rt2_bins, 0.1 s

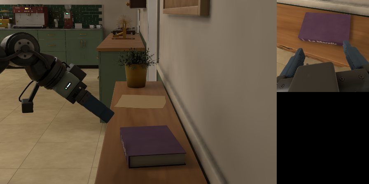R 458 -654 118, 31 -68 -66, -91 -42 1, 94. Camera -334 -728 338, 98 -2 -22, -2 -100 0

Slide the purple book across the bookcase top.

0 127 128 127 128 128 128 0
